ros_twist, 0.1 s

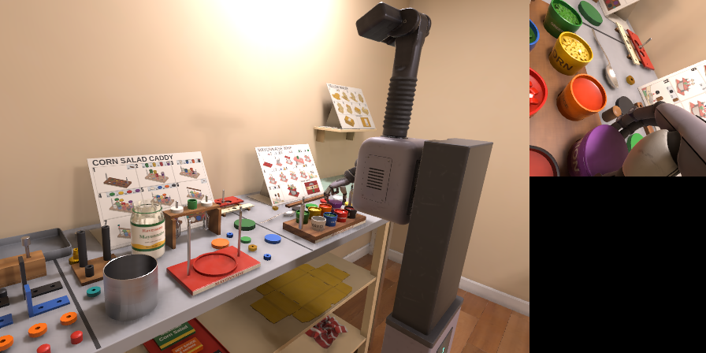R 391 -308 925, 0 0 -100, 85 53 0, 52, tips 13 4 105, 20 69 105, 6 69 105, -8 36 46. Base. Camera -291 806 1317, 69 -68 -23, -69 -72 6

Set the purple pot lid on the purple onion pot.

twist: {linear: {x: 0.000, y: 0.000, z: 0.000}, angular: {x: 0.00, y: 0.00, z: 0.00}}
gripper: {position: 0.040}
thumb: {thumb_x: 0.000, thumb_y: -0.081, thumb_z: 0.005}
index: {index_x: 0.005, index_y: 0.036, index_z: 0.005}
middle: {middle_x: 0.000, middle_y: 0.036, middle_z: 0.005}
ring: {ring_x: 0.000, ring_y: 0.000, ring_z: 0.000}
cmd_vel: {linear: {x: 0.000, y: 0.000}, angular: {z: 0.00}}
